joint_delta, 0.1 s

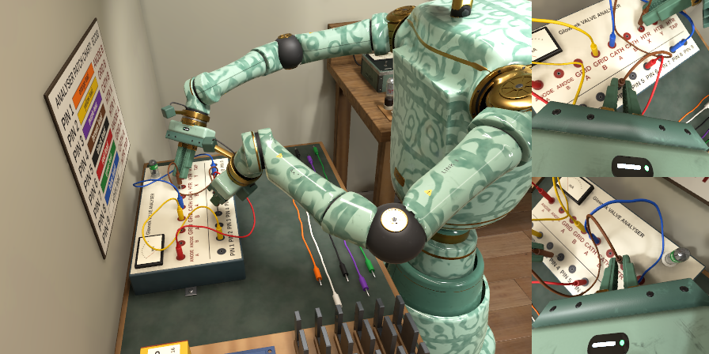R joints 86 24 -84 62 107 -58 -4, 682 -84 104, 38 49 -79, 79 -61 1, 10. L joints 72 29 -68 93 80 -73 35, 596 47 109, 43 -44 -79, -70 -71 1, 10. Torso joints 326. Base. Camera 576 848 699, -9 -82 -56, -99 15 -6

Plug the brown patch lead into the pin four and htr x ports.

R498512502513500499500490 L495500499499495505497490
